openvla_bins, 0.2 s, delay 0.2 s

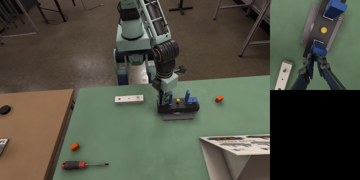R 132 48 725, 10 63 77, 58 59 -56, 10. Base. Camera 705, -10 -63 -77

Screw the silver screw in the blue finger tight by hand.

128 126 129 137 184 196 0 128 128 128
